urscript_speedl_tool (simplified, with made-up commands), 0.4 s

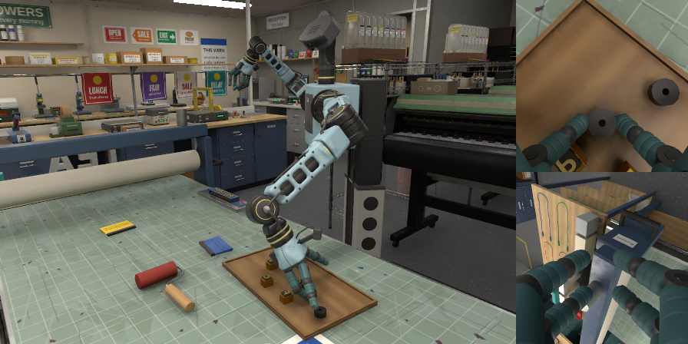R -113 59 1841, -52 82 24, 63 56 -53, 18, tips 19 -17 131, 19 17 131, -19 17 131, -19 -17 131. L 121 479 745, 55 82 -17, -29 -1 -96, 112, tips 19 92 115, 19 -92 115, -19 -19 131, -19 19 131. Base. Camera 514, -1 26 97, 100 3 0

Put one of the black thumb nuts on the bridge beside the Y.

right: speedl(in_tool([0.000, 0.000, 0.000, 0.00, 0.00, 0.00]), a=5)
right: rq_move(214)
right: set_thumb([0.000, 0.000, 0.000])
right: set_index([0.000, 0.000, 0.000])
right: set_middle([0.000, 0.000, 0.000])
right: set_ring([0.000, 0.000, 0.000])
left: speedl(in_tool([0.035, -0.016, -0.073, 0.03, 0.00, -0.03]), a=5)
left: rq_move(0)
left: set_thumb([0.000, 0.000, 0.000])
left: set_index([0.000, 0.000, 0.000])
left: set_middle([0.000, 0.000, 0.000])
left: set_ring([0.000, 0.000, 0.000])
set_base([0.000, 0.000, 0.000])
